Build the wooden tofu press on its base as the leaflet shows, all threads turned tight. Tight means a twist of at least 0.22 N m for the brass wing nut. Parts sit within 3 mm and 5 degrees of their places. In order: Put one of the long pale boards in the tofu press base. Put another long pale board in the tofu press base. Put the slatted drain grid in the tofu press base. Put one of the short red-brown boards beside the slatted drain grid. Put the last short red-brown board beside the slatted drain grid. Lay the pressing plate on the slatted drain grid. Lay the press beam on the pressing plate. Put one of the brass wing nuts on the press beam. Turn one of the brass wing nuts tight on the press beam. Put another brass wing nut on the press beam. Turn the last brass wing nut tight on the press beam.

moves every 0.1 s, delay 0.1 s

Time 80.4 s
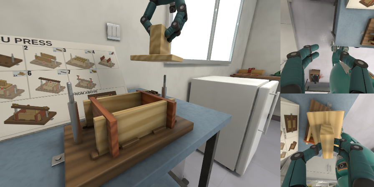C515 R507482325488597477585499448021t500481644i512519646m488519646e585445326 L408477247500600499581500559044t500531646i512470647m488470647e376445185 E464515

R465523484499524500500e481501509
R476527489500516501500e486505507
R486528494500510501500e492505504
R493529497500505500500
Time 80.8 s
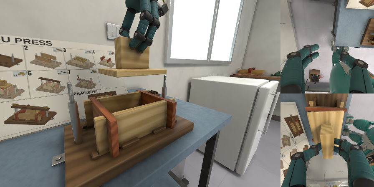C515 R492491318481597482563498422021t500481644i512519646m488519646e577446330 L408477247500600499581500559044t500531646i512470647m488470647e377445185 E464515

R497526499500502500500
R500516500
R500505500
hold
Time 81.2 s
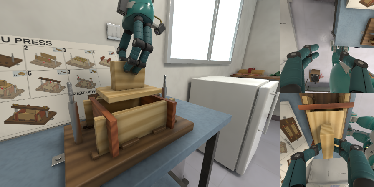C515 R490501317480596483559498419021t500481644i512519646m488519646e576449331 L408477247500600499581500559044t500531646i512470647m488470647e376445185 E464515

hold
R501502500
R501505500500500499500
R501507500
